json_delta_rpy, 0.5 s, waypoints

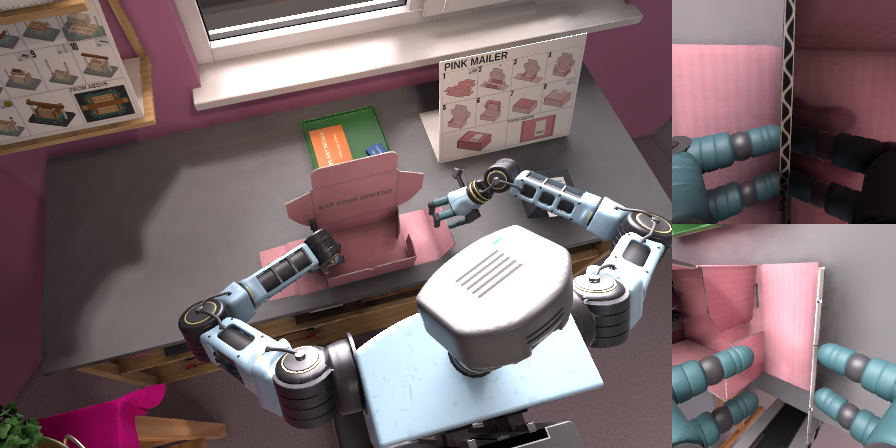R 429 -171 856, -1 54 -84, 2 -84 -54, 40, tips 19 -27 111, 19 29 113, -19 30 114, -19 -26 111. L 429 150 778, 23 0 -97, 2 -100 0, 0, tips 19 6 106, 19 -7 105, -19 -6 107, -19 6 107. Base. Camera -7 204 1956, 41 -9 -91, -24 -97 -1

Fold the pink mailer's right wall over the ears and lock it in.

{"right": {"position": {"x": -6.7, "y": -84.9, "z": -16.0}, "rotation": {"roll": -4.8, "pitch": 0.1, "yaw": -0.1}, "grip": 0.35, "thumb": {"thumb_x": 0.0, "thumb_y": -0.8, "thumb_z": 0.3}, "index": {"index_x": 0.0, "index_y": -1.6, "index_z": -1.7}, "middle": {"middle_x": 0.0, "middle_y": -1.5, "middle_z": -1.6}, "ring": {"ring_x": 0.0, "ring_y": -1.3, "ring_z": 0.5}}, "left": {"position": {"x": 0.2, "y": -0.9, "z": -5.9}, "rotation": {"roll": 0.3, "pitch": 0.3, "yaw": 0.7}, "thumb": {"thumb_x": 0.0, "thumb_y": -8.0, "thumb_z": -4.0}, "index": {"index_x": 0.0, "index_y": 11.7, "index_z": -7.4}, "middle": {"middle_x": 0.0, "middle_y": 12.4, "middle_z": -9.7}, "ring": {"ring_x": 0.0, "ring_y": -12.0, "ring_z": -8.0}}, "base": {"forward": 0.1, "left": -0.4, "turn_left": 0.0}}
